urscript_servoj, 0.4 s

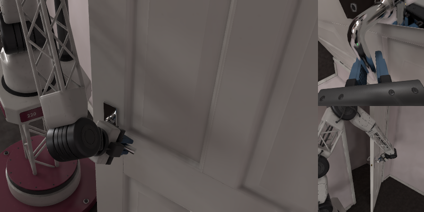R joints 7 11 18 105 49 76 -54, 735 50 1014, -18 75 -63, -28 58 77, 20. Camera 1471 -323 1956, -60 39 -69, 49 87 6
servoj([0.1216, 0.1903, 0.3066, 1.8355, 0.8483, 1.3238, -0.9385])
rq_move(201)

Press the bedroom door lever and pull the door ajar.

servoj([0.1231, 0.1882, 0.3102, 1.8374, 0.8602, 1.3210, -0.9690])
rq_move(109)
